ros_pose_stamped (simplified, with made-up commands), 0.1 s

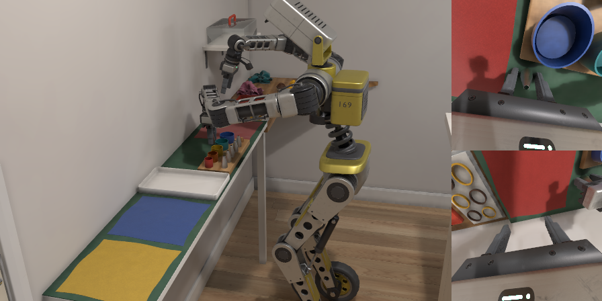R 504 -189 182, 26 2 -96, -10 100 0, 71. L 493 12 17, 0 0 -100, -9 100 0, 36. Base. Camera -356 1864 856, 36 -84 -40, -93 -37 -4
right_pose: {position: {x: 0.5041, y: -0.1893, z: 0.1823}, orientation: {x: -0.048, y: 0.990, z: 0.006, w: 0.134}}
right_gripper: {position: 0.0714}
left_pose: {position: {x: 0.4931, y: 0.0121, z: 0.0165}, orientation: {x: -0.047, y: 0.999, z: -0.001, w: 0.001}}
left_gripper: {position: 0.0356}
base: {forward: 0.0000, left: 0.0000, turn_left: 0.000}

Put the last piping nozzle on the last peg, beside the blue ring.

right_pose: {position: {x: 0.5041, y: -0.1892, z: 0.1824}, orientation: {x: -0.047, y: 0.990, z: 0.005, w: 0.133}}
left_pose: {position: {x: 0.4931, y: 0.0122, z: 0.0167}, orientation: {x: -0.047, y: 0.999, z: 0.000, w: 0.001}}
left_gripper: {position: 0.0325}
